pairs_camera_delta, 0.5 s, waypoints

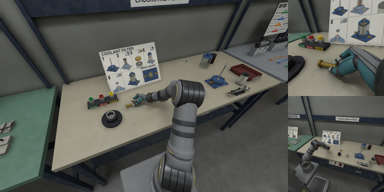R -73 52 785, -70 68 20, -43 -64 63, 3, tips 13 28 105, 13 50 105, 6 37 55. Base. Camera 608, 0 -70 -71

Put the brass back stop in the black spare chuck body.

position x=-16 y=-16 z=-28 rotation rx=+15.2 ry=+23.4 rz=-22.9 grip=-2 thumb thumb_x=+0 thumb_y=+7 thumb_z=-2 index index_x=+1 index_y=-6 index_z=-2 middle middle_x=+0 middle_y=+0 middle_z=+0 | base forward=+0 left=+0 turn_left=+0.0
